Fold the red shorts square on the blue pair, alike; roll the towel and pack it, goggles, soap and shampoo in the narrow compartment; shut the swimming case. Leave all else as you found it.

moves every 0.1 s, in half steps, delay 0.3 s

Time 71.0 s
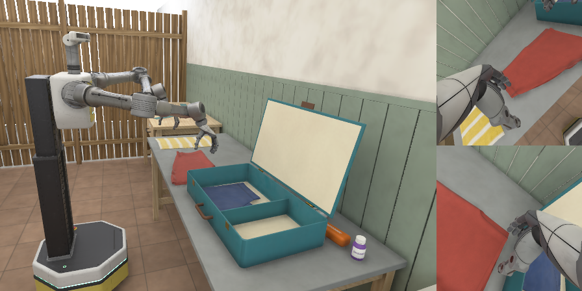C518 R488626624476597492592526530079t511503634i525599635m507598635r489600632e422555551 L425613701475597497404474490079t511497634i525401635m506401635r489400632e364541774

B518525442
B520527435
B522528429
B523530425
B524531423
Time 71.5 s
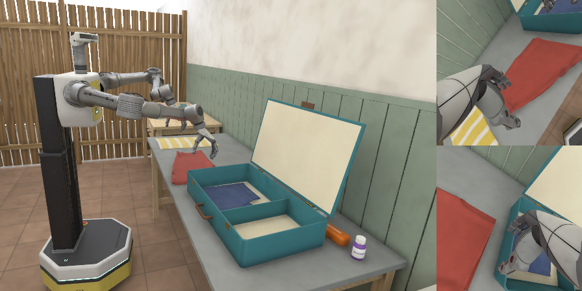C518 R485626597474597497596526508079t511503634i525599635m507598635r489600632e407555541 L441614686474597503404474512079t511497634i525401635m506401635r489400632e395541771

B524532422
B525532422
B524531424
B523530427
B521528432
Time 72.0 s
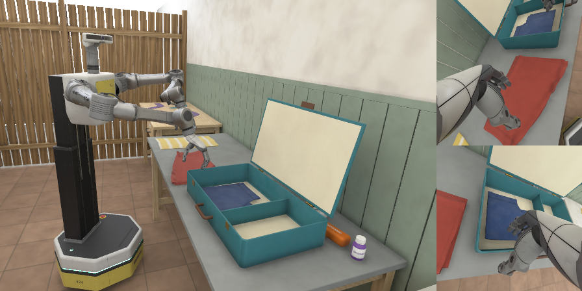C518 R473626563475597505594526480079t511503634i525599635m507598635r489600632e381555533 L457613661476597510412474539079t511497634i525401635m506401635r489400632e437541757

B519525438
B516522445
B514519453
B511515463
B508511473
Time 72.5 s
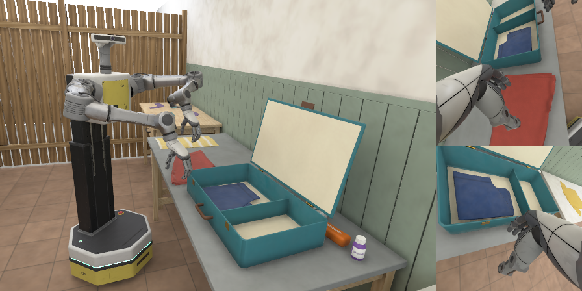C518 R457626541477597511588526459079t511503634i525599635m507598635r489600632e359555532 L463614640479597515423474558079t511497634i525401635m506401635r489400632e468541735

B505507484
hold
hold
hold
hold
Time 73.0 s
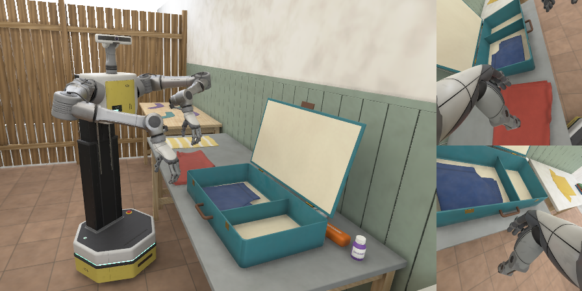C518 R450626534478597513584526452079t511503634i525599635m507598635r489600632e351555533 L465614631481597517428474564079t511497634i525401635m506401635r489400632e478541726

hold
L500500504i500501500
L499498517499502498500t501496500i500504500m500504500r500503500
L497498533499504498500t501493500i500508500m500508500r500507500
L497502552496506498500t502490500i500510500m500510500r500509500
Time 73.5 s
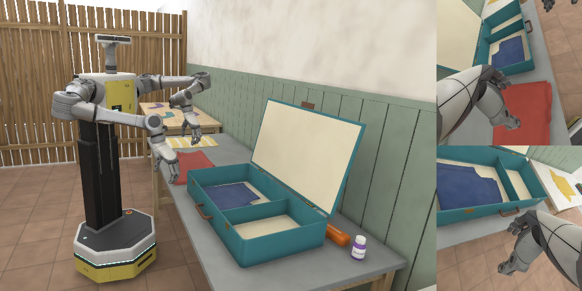C518 R450626534477597513584526452079t511503634i525599635m507598635r489600632e351555533 L465614632481597517428474564079t511497634i525402635m506401635r489400632e478541726

L498504568496508498500t502490500i500510500m500511500r500510500
L497508582496510498500t502489500i500510500m500511500r500511500
L495514590495510496500t501491500i500505500m500505500r500506500
L495518590493512497500t500498500i500505500m500504500r500505500
L494518589493512497500t500498500m500502500r500504500e470506595
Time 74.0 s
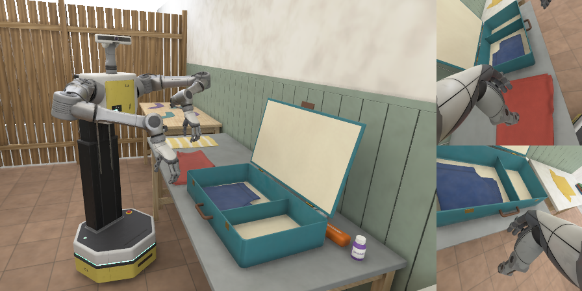C518 R450626534478597513584526452079t511503634i525599635m507598635r489600632e351555533 L464615649485598515432479570049t513482634i525417635m506417635r489415632e476542742

L495522586495512496500t500494499i500505499m500503500e467500594
L493524580496510498500t500501500i500501500m500501500e464490579
L494520558496508498500t500498500i500501500e475438535
L496512538499506498500t500501501i500499501e486412500
L497508530499504498500i500499500e487430491
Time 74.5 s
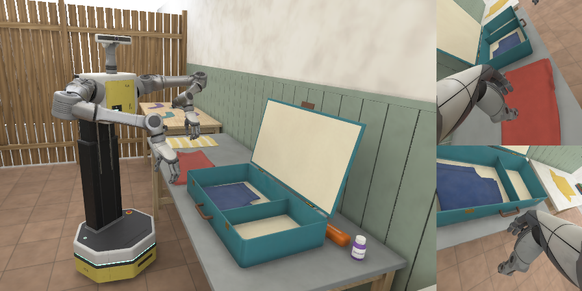C518 R450626534478597513584526452079t511503634i525599635m507598635r489600632e351555533 L463621670490599511439485578040t514477634i525422635m506420635r489420632e468542769

L497510530e488456500
L497510530500504500500e490472506
L496512535499506498500e488484515
L495522555496508498500e476498536
L492530571496510498500
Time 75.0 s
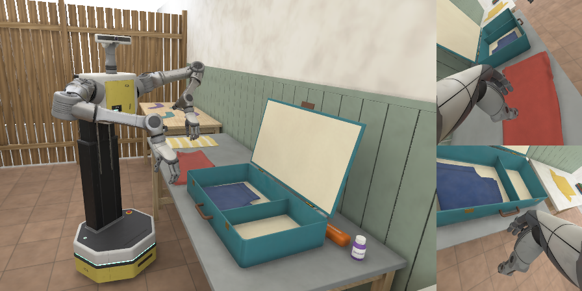C518 R450626534478597513584526452079t511503634i525599635m507598635r489600632e351555533 L463624678492599510442487581041t514478634i525420635m506420635r489420632e464526771

L491534576495510496500
L490536575493512497500
L491538572493512497500
L492538571495510496500
L490542567493510497500
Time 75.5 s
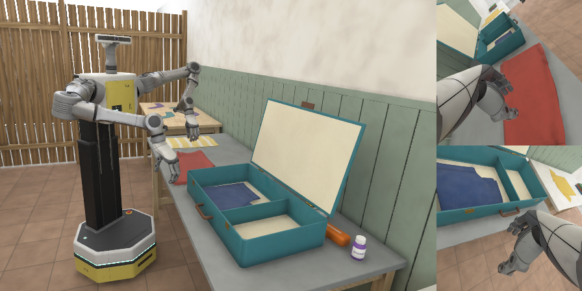C518 R450626534478597513584526452079t511503634i525599635m507598635r489600632e351555533 L462632696496600506450493586041t514478635i525420635m506420635r489420632e453530788

L490546563493510497500
L491548557493510497500
L491548550494510499500
L491542541496508500500
L493530530497506499500
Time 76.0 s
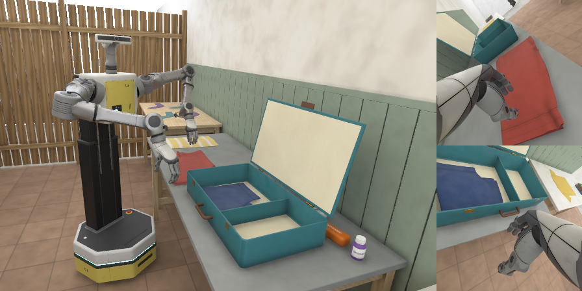C518 R450626534478597513584526452079t511503634i525599635m507598635r489600632e351555533 L460644713500600500459500591041t514478635i525420635m506420635r489420632e441536801

L495522522497504499500
L493520516497504499500
L493520519
L496520519499502498500
L495518518497504499500
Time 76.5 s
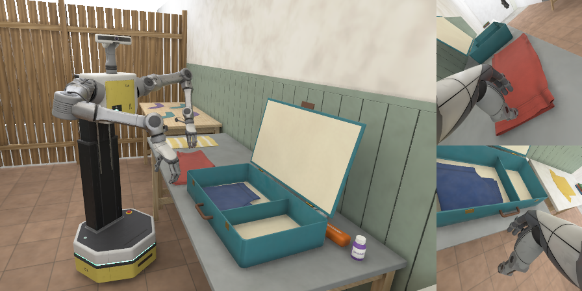C518 R450626534477597513584526452079t511503634i525599635m507598635r489600632e351555533 L459653721501600497464503593041t514478635i525420635m506420635r489420632e436543806

L496514517
L497506511
hold
hold
hold
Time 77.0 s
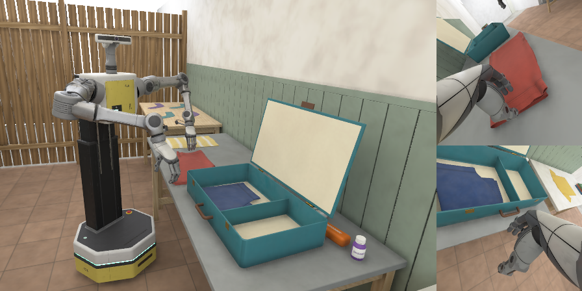C518 R450626534478597512584526452079t511503634i525599635m507598635r489600632e351555533 L458657725501600496466504594041t514478635i525420635m506420635r489420632e430551812

hold
L496498500
hold
hold
hold
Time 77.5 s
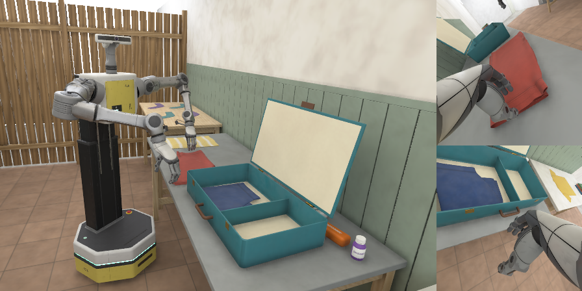C518 R450626534477597512584526452079t511503634i525599635m507598635r489600632e351555533 L458657725501600496466504594041t514478635i525420635m506420635r489420632e430551812

L498500501
L498504501
L498510504
L498514504
L497518502
L497520502
L498520504
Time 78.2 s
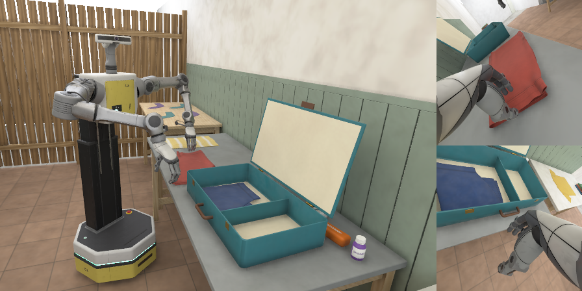C518 R450626534477597512584526452079t511503634i525599635m507598635r489600632e351555533 L458660725501600496466504594041t514478635i525420635m506420635r489420632e430553812

L497520502
L497520502
L498516501
L498510501
L498508501
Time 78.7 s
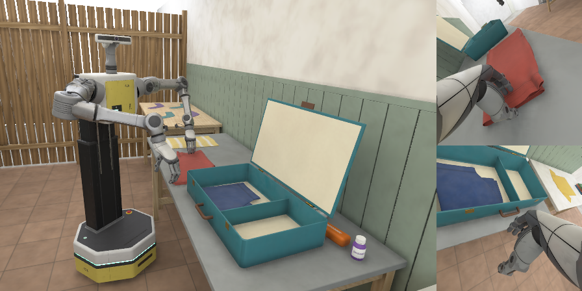C518 R450626534477597512584526452079t511503634i525599635m507598635r489600632e351555533 L457665726501600496466504594041t514478635i525420635m506420635r489420632e429559812

Lm500499501
hold
hold
L499506503t501495500i500501501m500501501r500504500
L500506500t501494500i500503501m500503501r500506500
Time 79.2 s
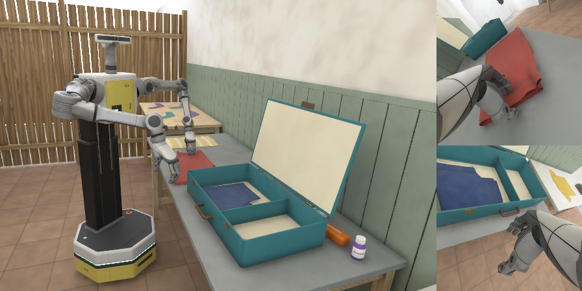C518 R450626534478597512584526452079t511503634i525599635m507598635r489600632e352555533 L458667725501600495466505594040t514478635i525422635m506422634r489420632e429561812

L500506500t501494500i500503501m500503501
L500506500t501495500i500504500m500503501r500506500
L500506500t501495500i500504500m500503501r500506500
L500506500t501495500i500504500m500503501r500506500
L500506500t501495500i500503501m500503501r500506500
L500506500t501495500i500503501m500503501r500506500
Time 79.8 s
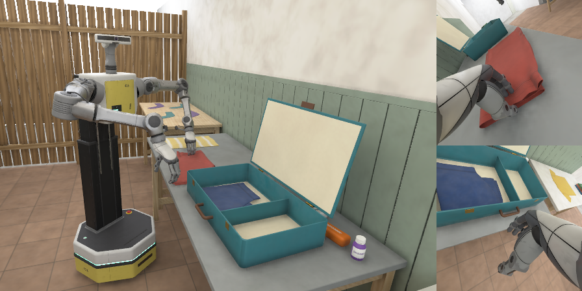C518 R450626534478597513584526452079t511503634i525599635m507598635r489600632e352555533 L458667724501600495466505594027t515471635i524428635m506427634r489428632e431561811

L500506500t501494500i500504501m500503501r500506499
L500508500t501494500i501505500m500504501r500506499
L500508500t501493500i501505500m500504501r500506500
L500508500t501491499i500506500m500504500r500505500
L500508500t501496498i500499500m500505500r500505500
